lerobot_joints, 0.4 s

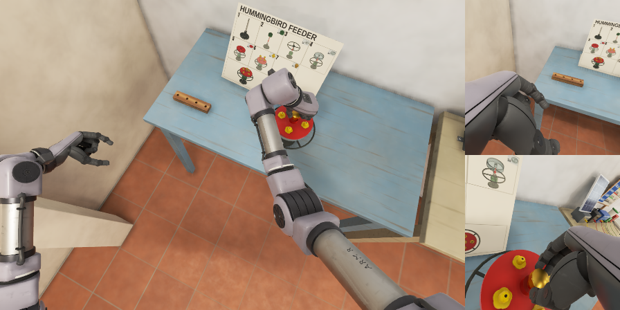R joints 35 -10 62 -45 -95 86, 594 -287 182, 1 0 -100, 8 -100 0, 25, tips 14 25 124, 22 65 125, 5 64 125, -12 43 56, -28 40 52. L joints 10 37 103 65 -71 23, 520 330 227, -9 -62 -78, -99 0 11, 31, tips 15 -15 125, 23 -79 126, 5 -43 74, -11 -40 66, -27 -38 59. Torso joints 618. Base. Camera 215 -8 855, 36 -5 -93, -15 -99 0
{"right_j1.pos": 35.1, "right_j2.pos": -9.9, "right_j3.pos": 61.9, "right_j4.pos": -45.2, "right_j5.pos": -95.3, "right_j6.pos": 85.8, "right_grip.pos": 26, "right_thumb_x.pos": 13.6, "right_thumb_y.pos": 24.8, "right_thumb_z.pos": 124.1, "right_index_x.pos": 22.0, "right_index_y.pos": 64.7, "right_index_z.pos": 125.4, "right_middle_x.pos": 5.0, "right_middle_y.pos": 64.5, "right_middle_z.pos": 125.0, "right_ring_x.pos": -11.8, "right_ring_y.pos": 42.8, "right_ring_z.pos": 55.7, "right_little_x.pos": -27.6, "right_little_y.pos": 39.6, "right_little_z.pos": 51.7, "left_j1.pos": 9.8, "left_j2.pos": 37.1, "left_j3.pos": 102.7, "left_j4.pos": 65.0, "left_j5.pos": -71.1, "left_j6.pos": 23.4, "left_grip.pos": 33, "left_thumb_x.pos": 15.2, "left_thumb_y.pos": -14.5, "left_thumb_z.pos": 124.7, "left_index_x.pos": 23.3, "left_index_y.pos": -78.6, "left_index_z.pos": 126.0, "left_middle_x.pos": 5.0, "left_middle_y.pos": -43.4, "left_middle_z.pos": 73.7, "left_ring_x.pos": -11.3, "left_ring_y.pos": -40.1, "left_ring_z.pos": 66.1, "left_little_x.pos": -27.1, "left_little_y.pos": -38.0, "left_little_z.pos": 58.9, "t1.pos": 617.6, "forward.pos": 0.0, "left.pos": 0.0, "turn_left.pos": 0.0}

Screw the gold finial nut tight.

{"right_j1.pos": 54.4, "right_j2.pos": -7.6, "right_j3.pos": 28.4, "right_j4.pos": -31.6, "right_j5.pos": -108.5, "right_j6.pos": 131.3, "right_grip.pos": 10, "right_thumb_x.pos": 16.6, "right_thumb_y.pos": 41.0, "right_thumb_z.pos": 120.2, "right_index_x.pos": 21.1, "right_index_y.pos": 56.5, "right_index_z.pos": 123.2, "right_middle_x.pos": 5.0, "right_middle_y.pos": 57.1, "right_middle_z.pos": 122.5, "right_ring_x.pos": -11.7, "right_ring_y.pos": 42.8, "right_ring_z.pos": 55.6, "right_little_x.pos": -27.4, "right_little_y.pos": 39.7, "right_little_z.pos": 51.6, "left_j1.pos": 10.0, "left_j2.pos": 37.2, "left_j3.pos": 102.6, "left_j4.pos": 65.0, "left_j5.pos": -71.2, "left_j6.pos": 23.3, "left_grip.pos": 33, "left_thumb_x.pos": 15.2, "left_thumb_y.pos": -14.6, "left_thumb_z.pos": 124.7, "left_index_x.pos": 23.1, "left_index_y.pos": -77.9, "left_index_z.pos": 125.9, "left_middle_x.pos": 5.0, "left_middle_y.pos": -43.2, "left_middle_z.pos": 73.5, "left_ring_x.pos": -11.4, "left_ring_y.pos": -40.0, "left_ring_z.pos": 66.2, "left_little_x.pos": -27.4, "left_little_y.pos": -37.9, "left_little_z.pos": 59.0, "t1.pos": 617.4, "forward.pos": 0.0, "left.pos": 0.0, "turn_left.pos": 0.0}
